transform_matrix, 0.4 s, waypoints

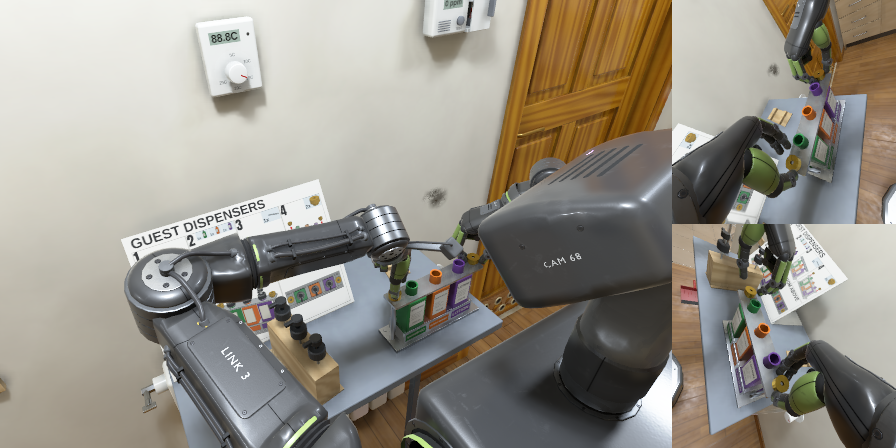R 405 -275 1041, 0 1 -100, 70 71 1, 22, tips 15 28 125, 23 66 125, 6 65 126, -10 40 66, -21 39 60. L 400 -70 1066, -1 1 -100, -71 70 1, 31, tips 16 -24 124, 24 -70 125, 6 -70 125, -10 -41 64, -21 -40 59. Base. Camera -63 295 1625, 73 -37 -58, -48 -87 -4
right matrix: -0.714 0.701 0.001 0.405 0.701 0.714 0.014 -0.275 0.009 0.011 -1.000 1.041; gripper: 0.022; thumb: 0.015 0.028 0.125; index: 0.023 0.066 0.125; middle: 0.006 0.065 0.126; ring: -0.010 0.040 0.066; little: -0.021 0.039 0.060
left matrix: -0.701 -0.714 -0.005 0.400 -0.714 0.700 0.008 -0.070 -0.002 0.009 -1.000 1.066; gripper: 0.031; thumb: 0.016 -0.024 0.124; index: 0.024 -0.070 0.125; middle: 0.006 -0.070 0.125; ring: -0.010 -0.041 0.064; little: -0.021 -0.040 0.059
base: 0.000 0.000 0.000

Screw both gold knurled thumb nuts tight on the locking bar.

right matrix: -0.564 0.826 -0.001 0.404 0.826 0.564 0.011 -0.275 0.010 0.006 -1.000 1.041; gripper: 0.003; thumb: 0.016 0.045 0.120; index: 0.023 0.057 0.123; middle: 0.006 0.057 0.123; ring: -0.010 0.040 0.065; little: -0.021 0.039 0.059
left matrix: -0.701 -0.713 -0.005 0.401 -0.713 0.701 0.008 -0.069 -0.002 0.010 -1.000 1.066; gripper: 0.032; thumb: 0.015 -0.024 0.124; index: 0.023 -0.070 0.125; middle: 0.006 -0.069 0.125; ring: -0.010 -0.041 0.065
